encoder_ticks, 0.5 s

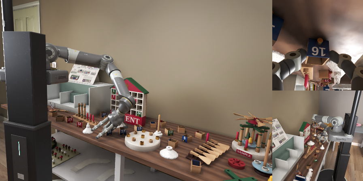R joints 39 93 -54 92 -63 -107 -73, 205 -377 41, 23 53 -82, -92 40 0, 40, tips 0 -33 177, 30 125 157, 0 30 179, -30 125 157. Torso joints 935. Base. Camera -847 -867 517, 95 28 -16, 29 -96 5
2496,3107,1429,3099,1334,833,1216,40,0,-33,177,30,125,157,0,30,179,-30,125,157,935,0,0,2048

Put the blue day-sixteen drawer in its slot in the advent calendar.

2496,3107,1429,3099,1334,833,1216,22,0,-3,164,30,113,166,0,-16,155,-30,113,166,935,0,0,2048
